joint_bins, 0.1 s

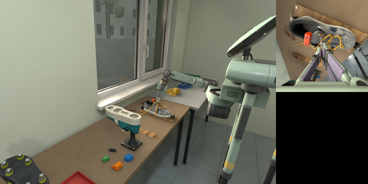R joints 77 94 -79 95 -71 89 90, 711 -189 907, 11 30 -95, -93 -31 -20, 1. Torso joints 621. Base. Camera 157 1003 1439, 51 -79 -33, -83 -55 3

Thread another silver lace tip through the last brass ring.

128 128 127 126 126 128 124 0 128 128 128 128
